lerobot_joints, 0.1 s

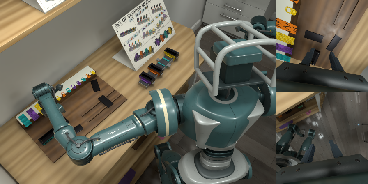R joints 148 67 -123 132 -62 93 30, 302 -262 1004, 0 0 -100, 49 -87 0, 50. L joints 87 111 -82 89 -88 95 -67, 227 654 906, 1 -1 -100, -71 -70 0, 51. Torso joints 305. Base. Camera -421 374 1876, 59 -9 -80, -20 -98 -3
{"right_j1.pos": 147.6, "right_j2.pos": 67.1, "right_j3.pos": -123.4, "right_j4.pos": 131.7, "right_j5.pos": -61.5, "right_j6.pos": 92.7, "right_j7.pos": 29.7, "right_grip.pos": 45, "left_j1.pos": 86.9, "left_j2.pos": 111.3, "left_j3.pos": -82.2, "left_j4.pos": 89.1, "left_j5.pos": -88.3, "left_j6.pos": 94.7, "left_j7.pos": -67.4, "left_grip.pos": 46, "t1.pos": 305.4, "forward.pos": 0.0, "left.pos": 0.0, "turn_left.pos": 0.0}

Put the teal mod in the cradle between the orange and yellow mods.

{"right_j1.pos": 147.5, "right_j2.pos": 67.1, "right_j3.pos": -123.5, "right_j4.pos": 131.8, "right_j5.pos": -61.6, "right_j6.pos": 92.6, "right_j7.pos": 29.7, "right_grip.pos": 45, "left_j1.pos": 86.5, "left_j2.pos": 110.7, "left_j3.pos": -83.0, "left_j4.pos": 79.0, "left_j5.pos": -89.3, "left_j6.pos": 93.6, "left_j7.pos": -82.9, "left_grip.pos": 46, "t1.pos": 305.6, "forward.pos": 0.0, "left.pos": 0.0, "turn_left.pos": 0.0}
